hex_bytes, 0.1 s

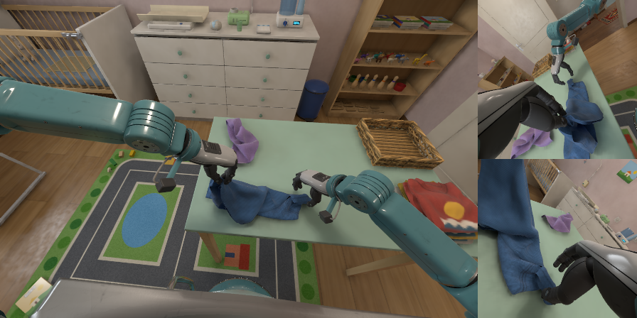R 206 530 267, 0 100 1, -41 -1 91, 47, tips 15 16 125, 21 78 125, 4 78 125. L -41 401 246, 0 100 0, -94 0 -34, 0, tips 15 -39 125, 22 -53 126, 5 -50 125. Base. Camera 1375, 0 79 61, 100 0 0

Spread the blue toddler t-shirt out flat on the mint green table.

7FF7E47D98008007C7802800800800800800800800800800800800800800800800FFF800800800800800800800800800800800800
